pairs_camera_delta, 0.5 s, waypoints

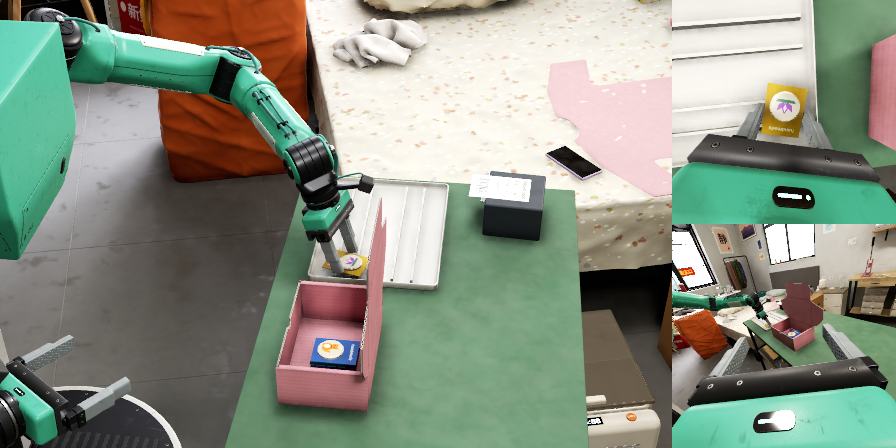R -318 186 1434, 69 -39 62, 73 39 -57, 110. L 15 61 2047, 31 84 45, -41 55 -73, 58. Base. Camera 1290, -2 -80 -59

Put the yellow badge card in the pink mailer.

R: position x=+1 y=+0 z=+0 rotation rx=-0.1 ry=+0.0 rz=+0.0 | L: position x=-4 y=-21 z=-14 rotation rx=+0.4 ry=-0.2 rz=+0.3 grip=-11 | base forward=+0 left=+0 turn_left=+0.0
